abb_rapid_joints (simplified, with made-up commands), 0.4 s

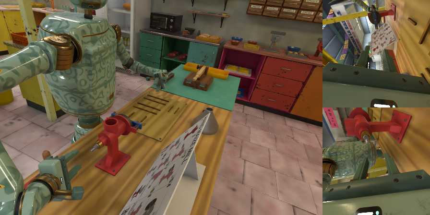R joints 80 95 -119 75 -57 120 -102, 231 -477 142, -3 95 -30, 23 -28 -93, 42. L joints 7 43 -16 103 155 -82 1, 368 158 152, 1 -100 0, 39 0 -92, 34. Torso joints 371. Base. Camera 531 -853 622, -10 85 -51, 98 18 10
T_ROB_R: MoveAbsJ [80.2,94.7,-118.9,75.3,-56.8,120.3,-102.0], v10, fine, tool0;
T_ROB_R: g_MoveTo 41.6;
T_ROB_L: MoveAbsJ [7.2,42.8,-16.0,102.7,154.9,-81.9,1.2], v10, fine, tool0;
T_ROB_L: g_MoveTo 34.2;
Set_torso [371.2];
Set_base [0.0,0.0,0.0];

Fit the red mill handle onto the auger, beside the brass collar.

T_ROB_R: MoveAbsJ [78.7,101.2,-115.7,81.8,-58.8,110.7,-79.7], v80, fine, tool0;
Set_base [0.0,0.1,0.0];
